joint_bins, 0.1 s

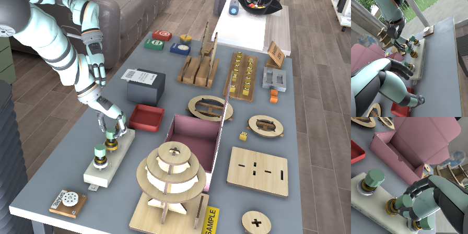R joints 118 32 -126 106 82 -65 146, 504 -89 99, 0 -1 -100, 95 -32 0, 21, tips 13 21 104, 20 56 105, 5 54 105. L joints 61 60 -53 120 93 -71 31, 433 100 148, 0 0 -100, -51 86 0, 47, tips 13 -9 104, 20 -69 105, 5 -69 105. Torso joints 291. Camera 604 -873 732, 7 81 -58, 99 -2 10

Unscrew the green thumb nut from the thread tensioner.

122 142 130 132 99 155 89 21 128 128 128 128 128 128 128 128 128 128 128 128 128 128 128 128 150 128 128 128 128 128 128 128 128 128 128
